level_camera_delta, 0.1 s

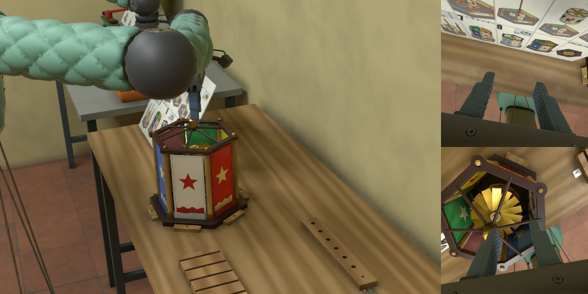R -89 626 1531, 0 100 0, -8 0 -100, 38. L -237 648 1925, 0 100 0, 33 0 -95, 50. Base. Camera 920, -2 43 90, 100 4 0

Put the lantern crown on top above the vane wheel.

R514509450500500500500 L501499499500500500500 B500500500
